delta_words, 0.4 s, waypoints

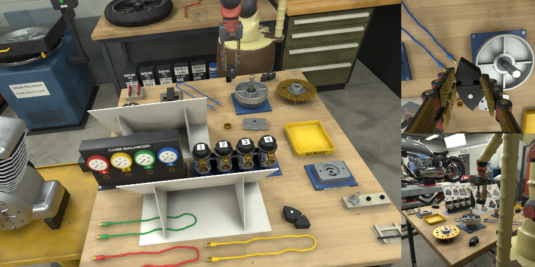R 87 592 1050, 0 100 -1, 100 0 5, 40. Base. Camera 810, -5 69 72, 100 8 0

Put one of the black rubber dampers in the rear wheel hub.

R right 35 near 12 tipaway 0 close 9
